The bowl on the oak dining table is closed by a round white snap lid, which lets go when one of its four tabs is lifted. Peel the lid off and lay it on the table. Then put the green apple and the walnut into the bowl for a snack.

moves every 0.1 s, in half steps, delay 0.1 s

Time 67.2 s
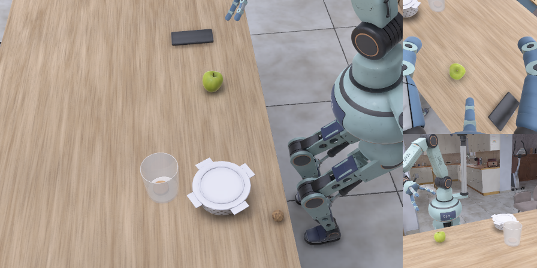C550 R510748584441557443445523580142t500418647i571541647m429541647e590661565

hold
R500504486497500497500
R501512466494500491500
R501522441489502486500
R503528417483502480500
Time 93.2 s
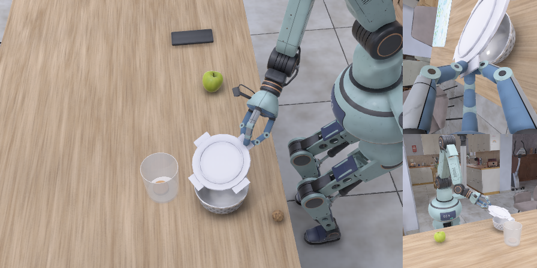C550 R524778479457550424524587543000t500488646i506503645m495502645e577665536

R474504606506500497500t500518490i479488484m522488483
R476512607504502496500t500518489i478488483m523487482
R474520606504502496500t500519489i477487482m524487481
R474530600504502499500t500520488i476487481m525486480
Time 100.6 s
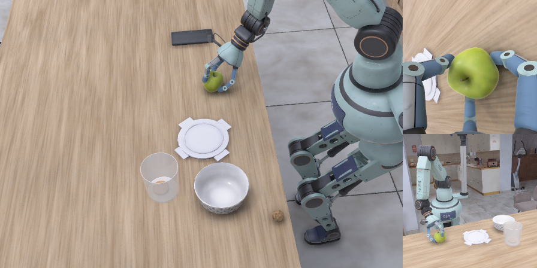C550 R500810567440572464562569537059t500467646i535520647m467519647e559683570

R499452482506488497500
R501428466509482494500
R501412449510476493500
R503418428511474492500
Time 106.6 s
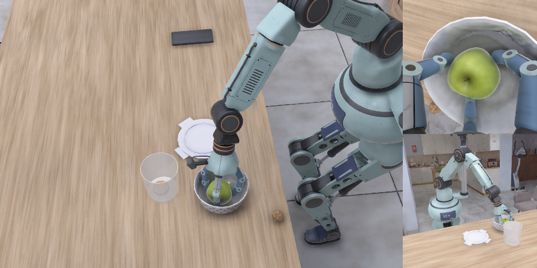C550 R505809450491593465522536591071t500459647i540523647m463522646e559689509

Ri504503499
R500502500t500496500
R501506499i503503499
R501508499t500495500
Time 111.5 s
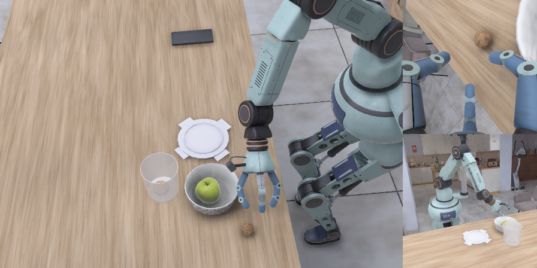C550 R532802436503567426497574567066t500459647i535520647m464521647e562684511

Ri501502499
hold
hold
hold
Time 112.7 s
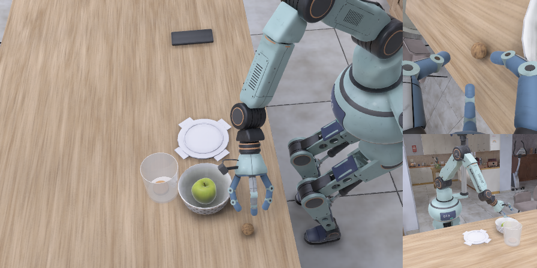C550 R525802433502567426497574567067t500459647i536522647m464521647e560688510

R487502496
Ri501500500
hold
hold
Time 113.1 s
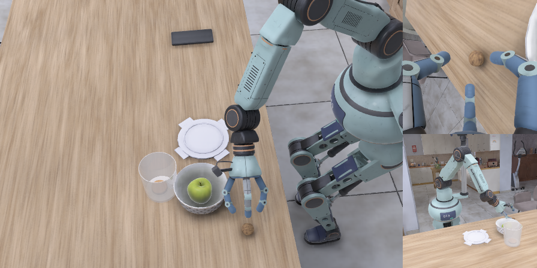C550 R523802432502567426497574567066t500459647i536521647m464521647e559688510

R506502497499506499500t500503499i497498499m503498499
R511502495499512499500t500508498i491495498m509495498
R517502495500516500500t500514497i483491496m516491496
R517502495500520500500t500516496i480489494m519489494
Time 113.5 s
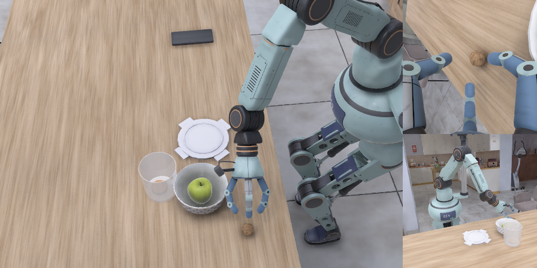C550 R525802431495567426504574567043t500469645i525515644m475515644e561687509

R509504494500522500500t500496502i505503502m495503502
R503508494500522500500i511506503
R499510496500522500500t500489503
R499510496500520500500
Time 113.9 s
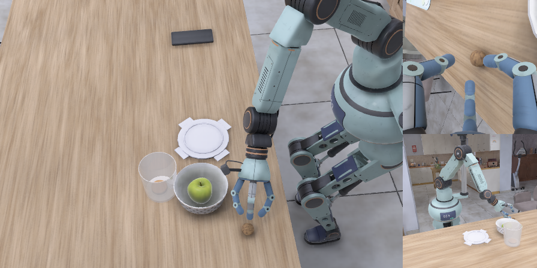C550 R525803430485567427514574565056t500463647i531518646m469518647e563686507

R500508497500516500500
R499506499501512501500
hold
R501500499500502500500
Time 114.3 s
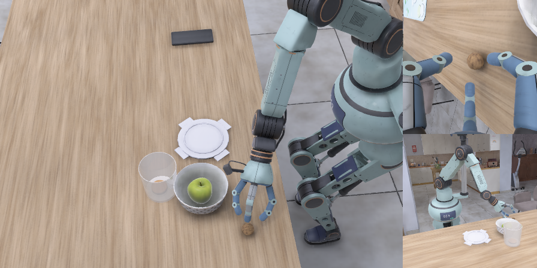C550 R525805430478567429520574564059t500462647i532519646m467519647e564686505

R500500500
hold
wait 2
R499512490t500505500i496498500m505497500
R496524482
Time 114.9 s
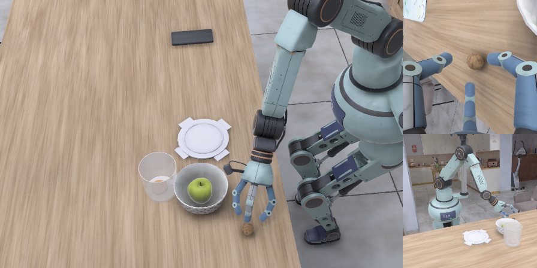C550 R525805430478567429520574564059t500462647i532519646m467519647e564687504

R493528479t500505500i496498500
R493526479t500505500i496498500m505497500
R495522480t500505500i496498500m505497500
R496518484t500505500i496498500m505497500
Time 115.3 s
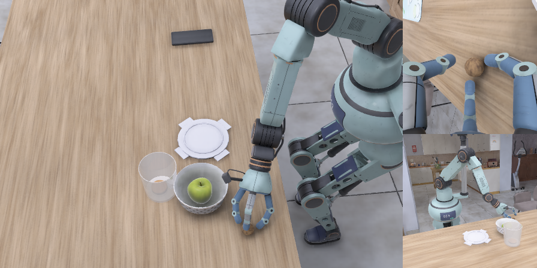C550 R523811425478567429520574564046t500469647i527516646m473516647e562692500

R497510491t500505500i496498500m505497500
Rt500505500i496498500m505497500
Rt500505500i497497500m505497500
Rt500505500i499499500m502499500
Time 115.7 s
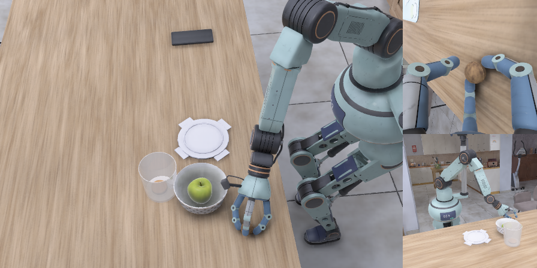C550 R523813424478567429520574564034t500476647i523514647m479512647e561694499

Rt500505500i501500500m500500499
Rt500505500
Rt500505500
Rt500505500
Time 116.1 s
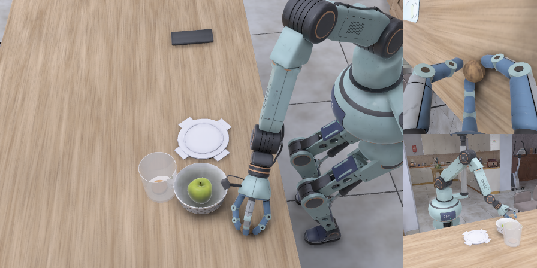C550 R523813424478567429520574564031t500481647i525514647m479512646e561694499

Rt500505500
Rt500505500
Rt500501499i498499499
Rt500504497i492496497m507497497
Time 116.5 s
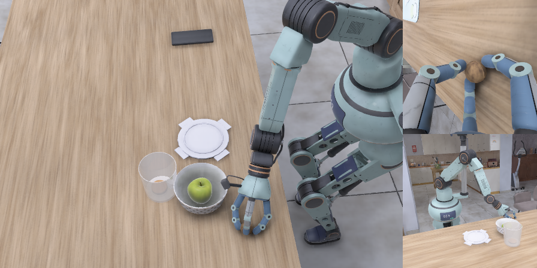C550 R523813424478567429520574564029t500487647i525514647m478512646e561694499

Rt500507496i487493495m512494495
Rt500510495i485492494m515492494
Rt500509496m514493494
hold
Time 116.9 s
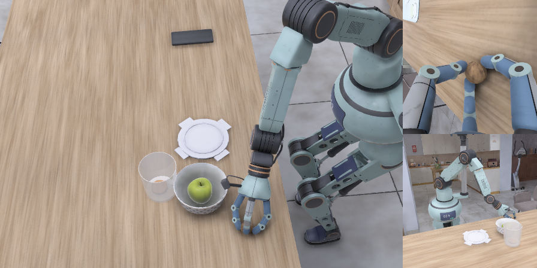C550 R523813424478567429520574564025t500488646i523513646m480511646e561694499

Rm513494494
R500496500
R499480501500502500500t500508496m513495494
R494460503500504500500
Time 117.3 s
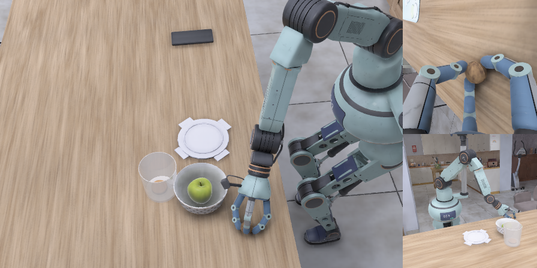C550 R523810424477567429520574564025t500488646i524513646m480511646e562692500

R487434507499506501500
R476418512499510501500
R459422523500512500500
R443434533499514501500
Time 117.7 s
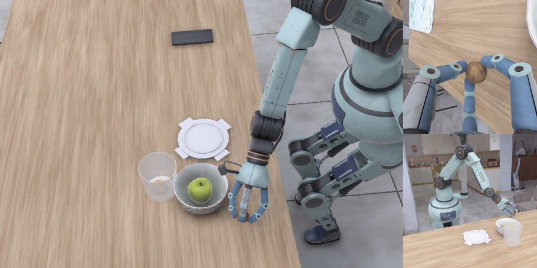C550 R517795427473566430524575562025t500488646i524513646m480511646e567682507

R430460540497516500500
R419480545497518500500
R416494545499516501500
R417502547499516501500
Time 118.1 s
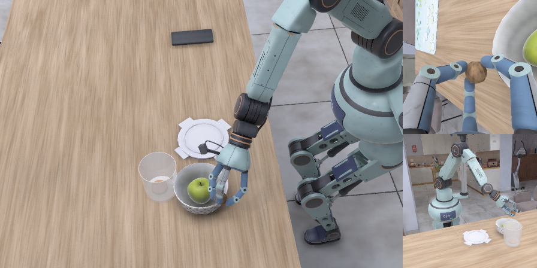C550 R498789438463565434532576557025t500488646i524513646m480511646e565681513

R427504543499514501500
R437502536499512501500
R453502526499510501500i485493494m514496494
R470502515500506500500
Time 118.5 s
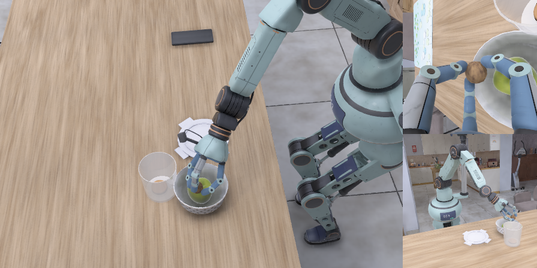C550 R487790444458564436536577553025t500488646i524513646m480511646e560684516

R484500507
R494500503501502501500
hold
hold
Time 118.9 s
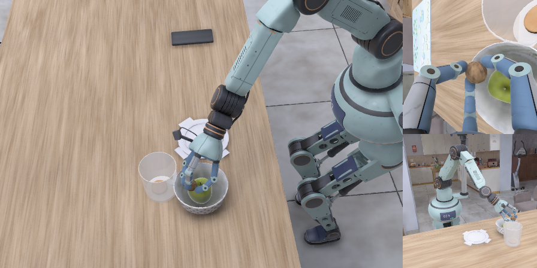C550 R485790445457564437536577553025t500488645i524513646m481511646e560685516

R501520501
R500540503
R499550501
R500548500
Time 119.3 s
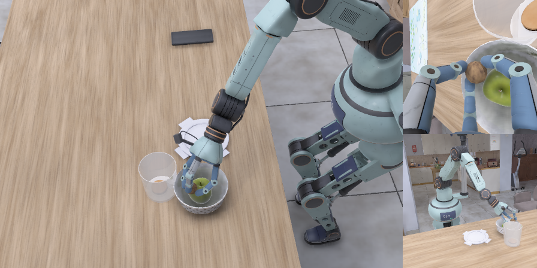C550 R485797446457564437536576553025t500488645i524513646m481511646e557689514

R501540501
R501530501
R500522500t500507497i484494494
R500518500
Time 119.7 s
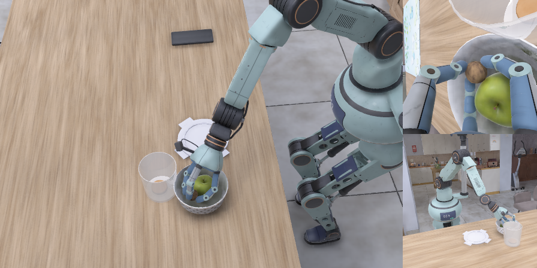C550 R485804446457564437536577553025t500488645i524513646m481511646e554693513

R500512500
hold
hold
hold
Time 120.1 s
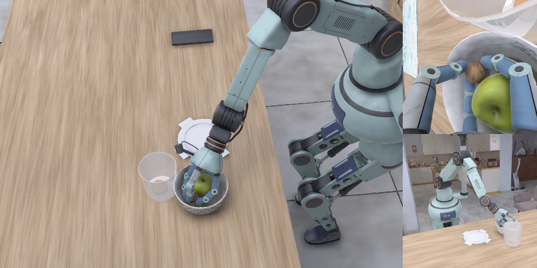C550 R485806446457564437536576553025t500488646i523513646m480511646e553694512

R501482501t500503498i492497497m507498497
R501464501t500499500i499500500m501500500
R504444504501498499500t500498500i502501500m498501500
R510436507506496497500t500496500i503502500m497502500
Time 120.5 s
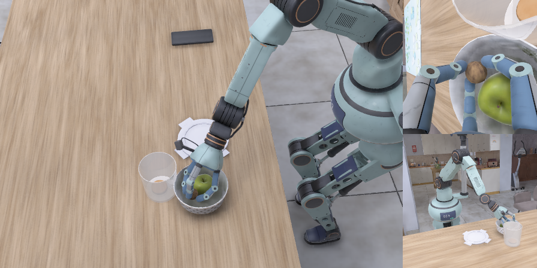C550 R485798446457565437536576554028t500486646i525514646m479512646e556689514

R520456509513492493500t500488500i504503500m495503500
R527480510517488492500i504502500m495503500
R528494512520486492500t500491501i502501500m498502501
R529498513521486490500i498498500m502499501
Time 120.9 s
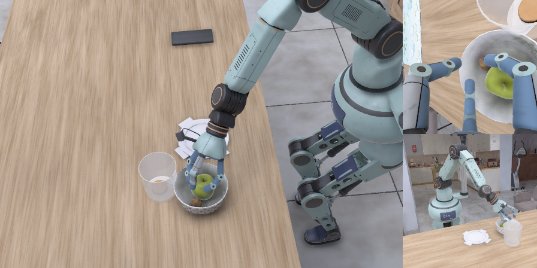C550 R491793449466574442535568565042t500475646i529517646m474515646e561682517

R528498512520488489500i494497500
R528500512520488489500
R529502513523486489500i496498500
R531500512523486489500
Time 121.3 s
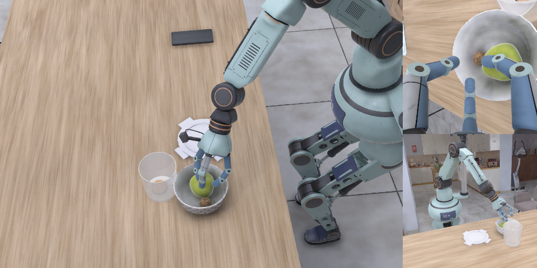C550 R497793451477584451533554577037t500474647i524514646m477513647e564680517

R531500512521486490500
R529500513521486490500
R527500513521488490500
R524500510520488492500
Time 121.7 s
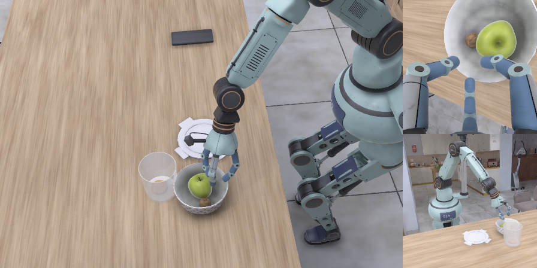C550 R504793455488593465527537589037t500474647i523513646m477513647e566679516

R518500507516490493500
R511500506510494496500
R507502504
hold
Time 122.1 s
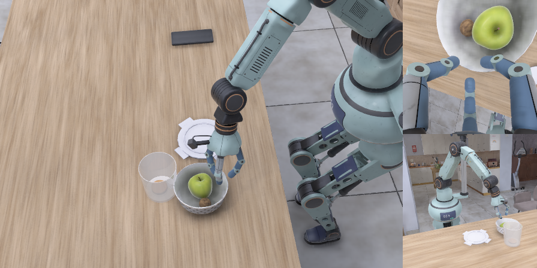C550 R507793456491595470525531592037t500474647i523513646m477513647e566679515

hold
hold
R501516499t500502499i498499499m503498499
R501530499t500506498i493496498m508495497
R501538499t500502499i498499499m503498499
